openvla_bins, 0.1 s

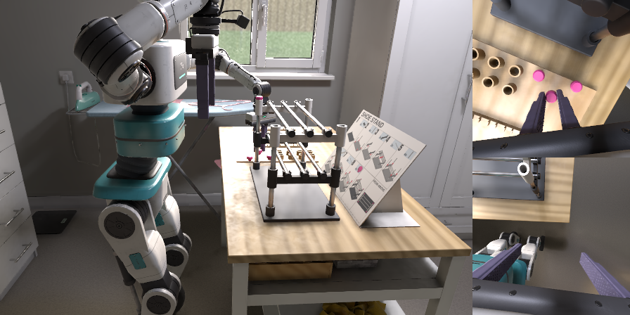R -72 -125 830, -2 93 36, -4 36 -93, 128. L 102 -37 1488, -1 93 37, -83 20 -52, 25. Base. Camera 553, 2 -93 -36

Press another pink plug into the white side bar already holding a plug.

128 128 128 128 128 128 255 131 113 119 128 128 128 1 128 128 128
